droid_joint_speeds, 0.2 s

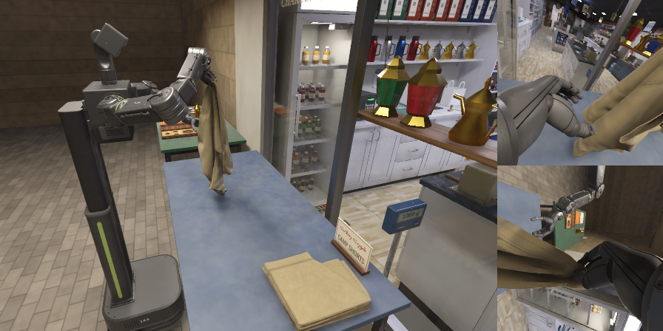R joints 104 54 -70 111 113 -58 -64, 492 -90 643, 70 25 -67, -34 94 0, 0, tips 17 43 100, 19 52 107, 3 44 104, -11 40 102, -23 42 92. L joints 79 70 -106 131 -3 -19 153, 451 96 375, 6 -89 -45, -100 -8 3, 50, tips 13 -8 105, 17 -71 105, 4 -71 105, -11 -71 102, -23 -72 92. Torso joints 918. Base. Camera 217 -1336 835, 31 85 -43, 94 -34 0

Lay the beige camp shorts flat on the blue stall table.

[0.00, 0.00, 0.00, 0.00, 0.00, 0.00, 0.00, 1.00, 0.000, 0.000, 0.000, 0.000, 0.000, 0.000, 0.000, 0.000, 0.000, 0.000, 0.000, 0.000, 0.000, 0.000, 0.000, -0.60, -0.29, 0.56, -0.29, -0.07, 0.42, -0.11, 0.39, 0.000, 0.000, 0.000, 0.000, 0.006, 0.000, -0.001, 0.005, 0.000, 0.000, 0.000, 0.000, 0.000, 0.000, 0.000, 0.001, 0.000, 0.000, 0.00]
